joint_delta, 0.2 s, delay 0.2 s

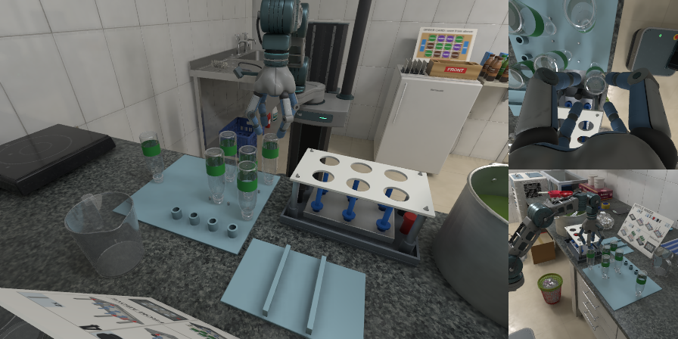R joints 18 -26 37 55 0 87 -132, 689 11 207, 0 0 -100, -76 65 0, 64, tips 0 -41 157, 41 0 158, 0 41 158, -42 0 158. Torso joints 579. Base. Camera 1309 201 484, -78 -30 -55, -37 93 1

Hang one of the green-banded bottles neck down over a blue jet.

R525470494572496433509501t500500500i500500500m500500500r500500500 B500500500
